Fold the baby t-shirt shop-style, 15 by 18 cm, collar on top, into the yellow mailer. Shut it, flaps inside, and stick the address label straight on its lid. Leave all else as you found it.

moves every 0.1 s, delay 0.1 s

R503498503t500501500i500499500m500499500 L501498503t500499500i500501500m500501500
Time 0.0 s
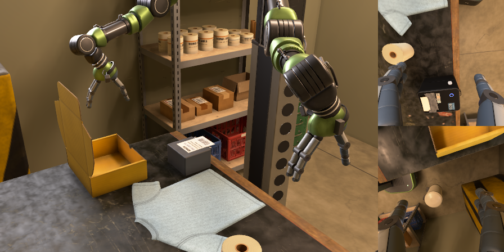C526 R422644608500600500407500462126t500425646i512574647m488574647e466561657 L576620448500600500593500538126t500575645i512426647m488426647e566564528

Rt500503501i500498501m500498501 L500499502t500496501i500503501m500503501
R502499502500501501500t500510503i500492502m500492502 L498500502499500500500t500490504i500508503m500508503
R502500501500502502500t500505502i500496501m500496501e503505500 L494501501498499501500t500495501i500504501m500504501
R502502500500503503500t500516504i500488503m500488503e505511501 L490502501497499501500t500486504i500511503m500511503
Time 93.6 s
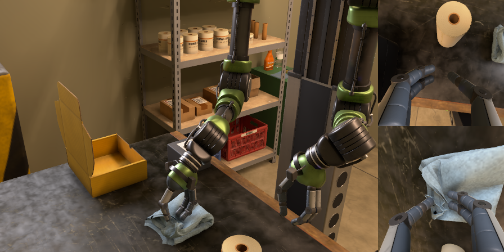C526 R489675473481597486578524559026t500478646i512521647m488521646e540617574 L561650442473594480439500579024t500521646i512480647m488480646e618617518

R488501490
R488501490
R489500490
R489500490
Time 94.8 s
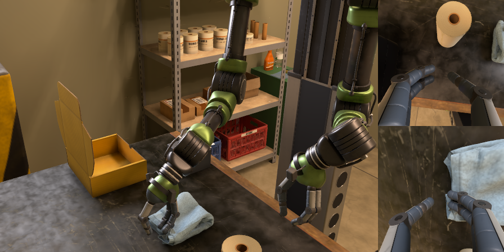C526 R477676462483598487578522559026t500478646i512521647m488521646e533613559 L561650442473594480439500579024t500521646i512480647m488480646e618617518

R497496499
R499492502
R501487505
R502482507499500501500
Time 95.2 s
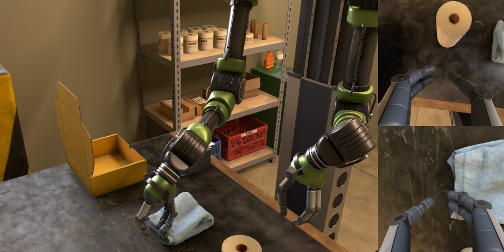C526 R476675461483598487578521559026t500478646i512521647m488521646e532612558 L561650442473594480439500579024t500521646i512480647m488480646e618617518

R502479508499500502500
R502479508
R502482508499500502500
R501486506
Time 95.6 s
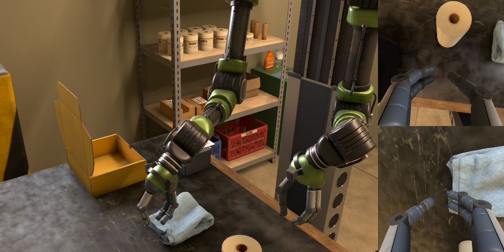C526 R477669463482597486578523559026t500478646i512521647m488521646e533613561 L561650442473594480439500579024t500521646i512480647m488480646e618617518

R501492504
hold
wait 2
R502499504t500499500i500501500m500501500 L499500503500501500500t500501500i500499500m500499500
R504498507499500500500t500498500i500502500m500502500 L498500505499503501500t500502500i500498500m500498500
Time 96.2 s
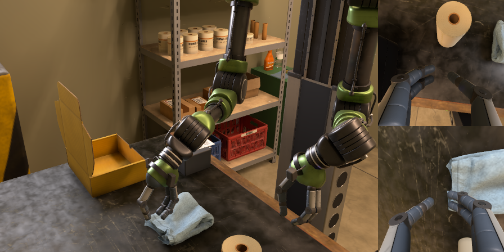C526 R477666464481597485577524558026t500478646i512521647m488521646e534614563 L561650442473594480439500579024t500521646i512480647m488480646e618617518

R507497513m500502500 L496501508498505501500
R509496519498499501500t500498500i500503500m500503500 L494501511497508501500t500502500i500498500m500498500
R512496525497499502500i500502500m500502500 L491501514497510501500
R515496529496499502500t500498500i500502500m500502500 L489502517496512502500t500502500i500498500m500498500
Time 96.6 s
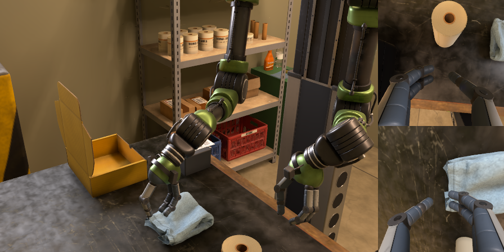C526 R479665467480597484577525558030t500476646i512523647m488523647e535615567 L560651444471594480443501582028t500523646i512478647m488478646e619617519

R517495532496500502500 L487502519495515502500
R519495535496500502500t500498500i500502500m500502500 L485503521495517503500t500502500i500498500m500498500
R519495536496500502500 L484504523494518503500
R520496536496499502500t500498500i500502500m500502500 L482505525494519503500t500502500i500498500m500498500
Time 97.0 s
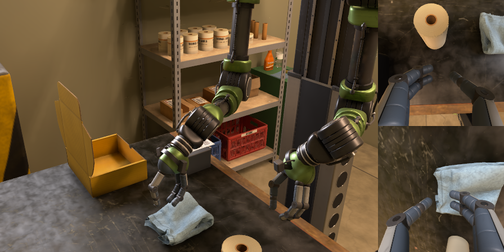C526 R484664477478595480576530558034t500474646i512525647m488525647e541618579 L555651450466592480457504590032t500525646i512476647m488476647e621617520

R520496534496499502500 L481505526494519502500
R519496532496499502500t500498500i500502500m500502500 L481505525494520502500t500502500i500498500m500498500
R518497528496499502500 L481506525494520502500
R516498524496500502500 L481506525494520502500t500502500i500498500m500498500
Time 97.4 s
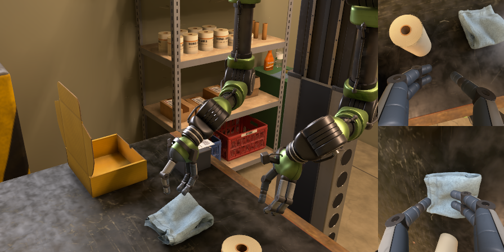C526 R491662489476594475575534557038t500472646i512527647m488527647e546619594 L549653458459590482478510597036t500527646i512474647m488474647e625616520

R515500520496500502500 L481506524494519502500
R514502517496499502500 L481506523494518502500
R514506516496499502500 L480508522494517502500
R514508515496499503500 L478510522493518501500
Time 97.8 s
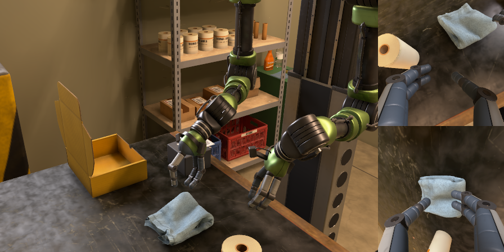C526 R496662496474592471574539555040t500471646i512528647m488528647e549618604 L542655466454587485500517599039t500529646i512473647m488473647e627616518

R514511514496499503500 L475513524493519501500
R513512513496499503500 L473515525492521501500
R511513512497500502500 L472517525491522501500
R510513510497500502500 L472519525491522502500
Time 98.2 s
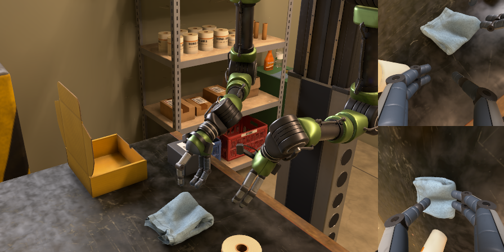C526 R500666500471590466572544554040t500471646i512528647m488528647e550616612 L533660474450586488521525594040t500529646i512472647m488472647e627617514

R508512507498500502500 L473519522491520502500
R506511505 L474519519492517502500
R502509502 L477517514494513501500
R500508500 L481516508496509501500
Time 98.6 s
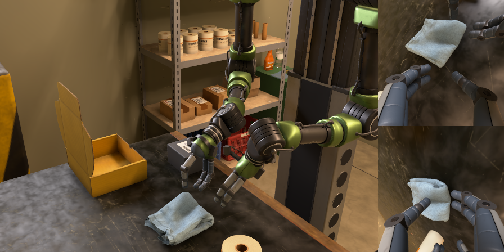C526 R503670503469588464571547553040t500471646i512528647m488528647e550615616 L524666482446584492542536583040t500529646i512472647m488472647e624618508

R498507498 L485514503498506500500
R496507497 L488512499
R495507497 L489511497
R495506497 L491510497
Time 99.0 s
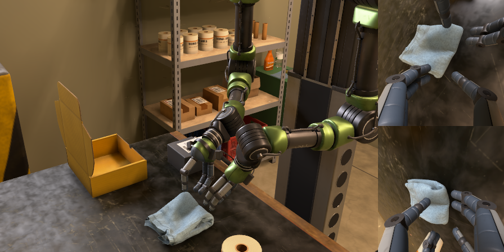C526 R502673503469588464571547553040t500471646i512528647m488528647e550615615 L518671483445583493549539578040t500529646i512472647m488472647e620618506

R497504497 L493508497
R498502498 L495505498
R499501499 L497502499
hold
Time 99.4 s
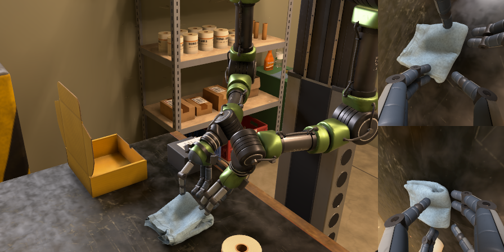C526 R501674501469588464571547553040t500471646i512528647m488528647e550616613 L515674482445583493549539578040t500529646i512472647m488472647e617619504

hold
hold
R500501500 L500501500
R500503499 L499504499
R499506497 L497507497
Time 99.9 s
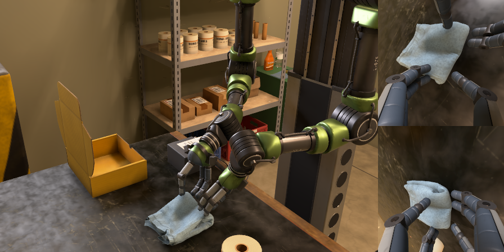C526 R500675501469588464571547553040t500471646i512528647m488528647e550616613 L514675482445583493549539578040t500529646i512472647m488472647e616619504

R498508496 L495509496
R497510495 L494511496
R497509495 L494511496499499501500
R498508496 L496510496
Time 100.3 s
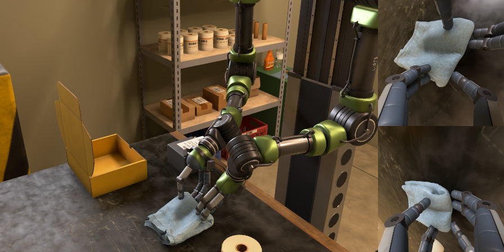C526 R499678500469588464571547553040t500471646i512528647m488528647e550616611 L512678481445583493549539578040t500529646i512472647m488472647e614619503

R499506497t500501500i500499500m500499500 L497507497t500498500i500501500m500501500
Rt500506498i500495499m500496499 L499504499500500500500
R500501499t500513497i500490498m500491498 L500501500
Rt500521492i500484495m500484495 L500501500501500499500t500490497i500508498m500508498
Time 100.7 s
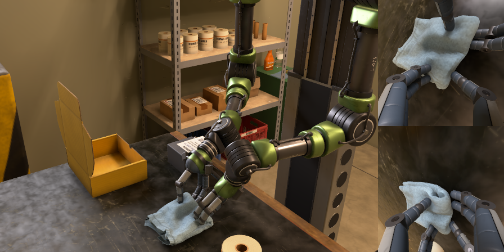C526 R499680499469588464571547553034t500474645i512525646m488526646e550617609 L511681480445583493549539578037t500527646i512473647m488473647e613619503

R500500500500500499500t500526489i500479493m500479493 Lt500481493i500516496m500515496
R500500500t500517493i500485495m500485495 L500500499501500499500t500475489i500521493m500520493
R499500500501500498500t500506499i500493499m500493499 L500500500501500498500t500486495i500513497m500512497
R500500500502500498500t500502501i500497500m500497500 L500500500501500498500t500498501i500503500m500503500
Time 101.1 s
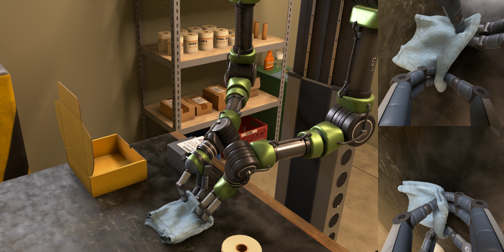C526 R498680498470588464571546553004t500491639i512512643m488513643e550617609 L511681479446584494549538579004t500509639i512488643m488488642e612619502

R499500500502500498500t500495504i500503502m500502502 L500500500501500498500t500502503i500500501m500499502
R499500499502500498500t500490505i500507503m500506503 L500500499502500498500t500503503i500498501m500498502
R499501499502500498500i500505503 L500500499502500498500t500508504i500495503m500495503
R499501499502500497500t500493503 L499500499502500497500t500508503i500494502
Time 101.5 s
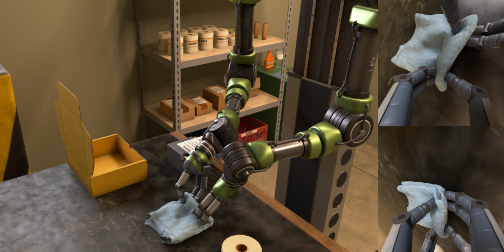C526 R498680498472590466572543554015t500484644i512517646m488516646e550617607 L511681479448585495550535579010t500513643i512486645m488486645e610619502

R500501499502500497500t500498500 Lt500505502i500497501
R500501500502500497500t500508498i500494498m500495499 L499500499502500497500t500495499i500503499m500504499
R500501500502500497500t500517493i500488495m500488496 Lt500486495i500510497m500510497
R499501500502500497500t500525488i500480491m500481492 L499501499502500497500t500477489i500517493m500517493
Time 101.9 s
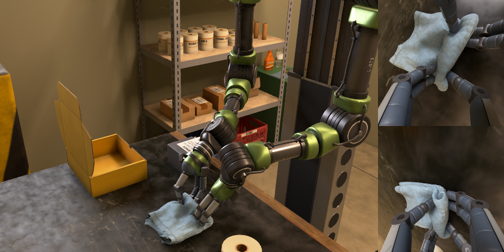C526 R498681498475592468574539555014t500485644i512515646m488516646e550617606 L510681479451587497551532580014t500516645i512484646m488484646e608619501

R499500499502500497500t500526485i500478490m500478490 L499501500502500498500t500473484i500522490m500522490
R499500499502500498500 L499501499502500497500t500477487
R499501499502500498500 Lt500478487
R499501500502500498500m500480491 L500500499502500498500t500477486i500519491m500519491
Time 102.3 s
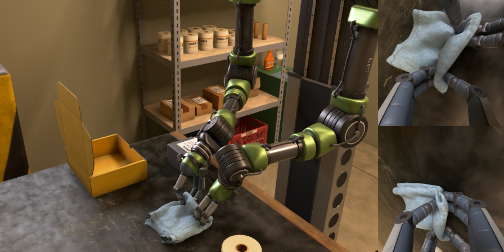C526 R497681497478593470575535556003t500491642i512511644m488511644e549618604 L510682478453588499552529581002t500509642i512489644m488490644e606619500

R499501500502500498500 L500500500502500498500
R500501500501500498500 Li500520491
R500501500501500498500 L500501500
Ri500480490 L500501500500500499500
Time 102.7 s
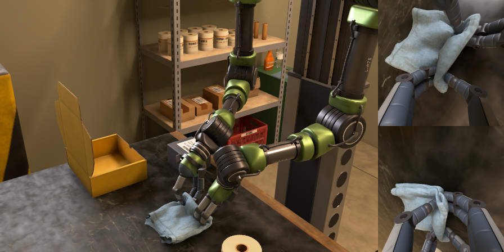C526 R497682497481594472575533557003t500491642i512511644m488511644e549618603 L510682478455589501552526581002t500509642i512490644m488490644e604618499

hold
hold
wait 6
R499498500 L500498500
R499496500 L500496500
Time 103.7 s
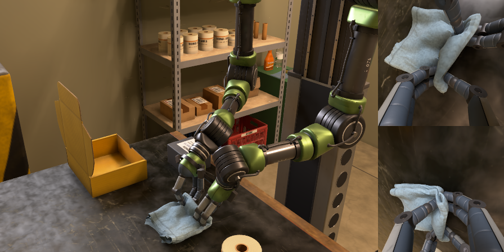C526 R497682497482594472576531557003t500491642i512511644m488511644e549618602 L510682478456590500552526581001t500509642i512490644m488490644e604618499

R498492499500500501500 L499492499499500501500
R498488499499500502500 L498489498499500502500
R497484499 L498485498498500503500
R497482499498500503500 L498482498498500503500
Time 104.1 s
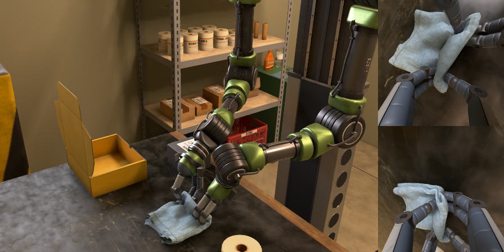C526 R496680497481594472576532557003t500491642i512511644m488511644e549618602 L509680478455589500552527581001t500509642i512490644m488490644e604618499

R496480498498500503500 L498480498497500504500
R496479498498500503500 L497478497497500504500
R496478497498500502500 L497479497497500504500
R496479497498500502500 L496479497497500503500
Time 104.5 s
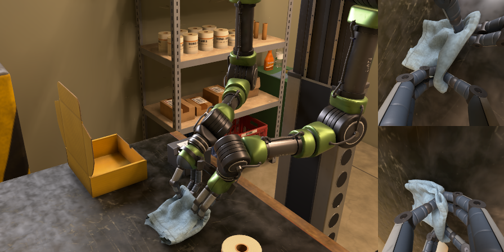C526 R495673496478593470575536556003t500491642i512511644m488511644e549618603 L508674477451587497551531580001t500509642i512490644m488490644e605618499

R495479497498500502500 L496480496497500503500
R494480496499500502500 L495479496497501504500
R493479496499500502500 L495479495497501504500
R493478495499500502500 L494478495497500504500
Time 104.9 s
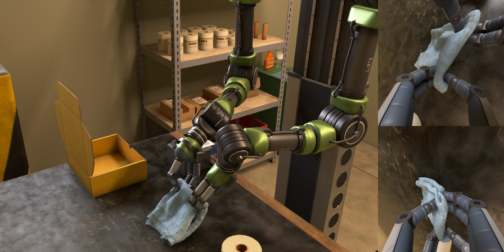C526 R493666494476592468574538556003t500491642i512511644m488510644e549618603 L506667475448585494550536579001t500509642i512490644m488490644e606619500

R493477494498500502500 L493478494497500504500
R492477494498500503500 L493477494497500504500
R492477495 L493477494497500504500
R493477496499500502500 L494476495497500504500
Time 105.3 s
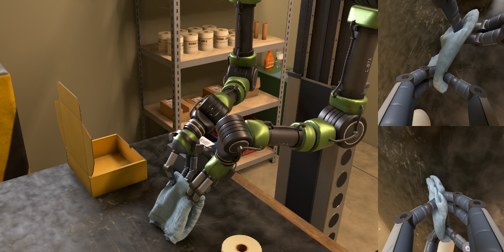C526 R490659492474591467573541555003t500491642i512511644m488510644e549618601 L504660473444582492548541578001t500509642i512490644m488490644e605618499

R495476497499500502500t500524486 L496476496497500504500
R497476498498500502500 L498476498497500504500
R499475499498500502500 L500475499497500504500
R500474500498500502500 L501474500497500504500
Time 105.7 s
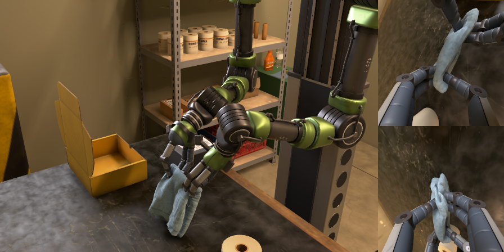C526 R488651491472590465572543554003t500491642i512511644m488510644e548618599 L502652472440579489546545576001t500509642i512490644m488490644e604618499

R501471501498500502500 L502472501497500504500
R502470502499500502500 L502470501497500504500
R502468502499500503500 L502468502497500504500
R502468502 L502468502497500504500
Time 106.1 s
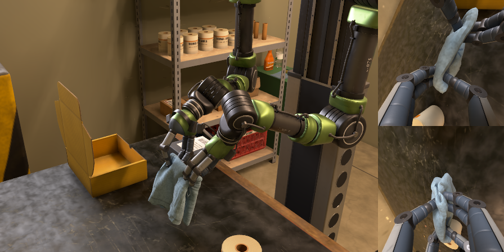C526 R488642491470588464571546554003t500491642i512511644m488510644e548618599 L502643472437576486544550575001t500508641i512490644m488490644e605618499

R502469502498500502500 L503469502497500504500
R502471502498500502500 L503470502497501504500
R502474502 L503473502497501503500
R502477502499500502500 L502477501498500503500
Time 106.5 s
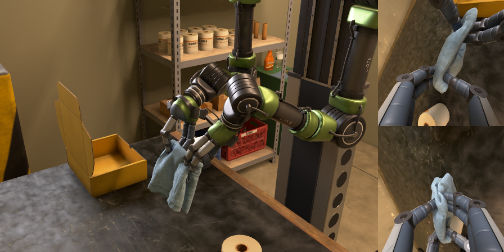C526 R488632491468587462570549553003t500491642i512511644m488510644e548618598 L502632472433573484541554573001t500508641i512490644m488490644e604618499

R501482501 L501483501
R501488501 L501489501499500502500
R501493501 L501494501
hold
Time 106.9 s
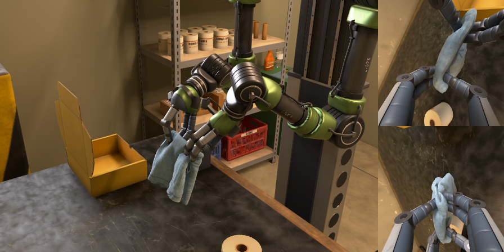C526 R488625491467586461569550552003t500491642i512511644m488510644e547618597 L502626472431571482540557572001t500508641i512490645m488490644e603618499

hold
hold
hold
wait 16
B500496499
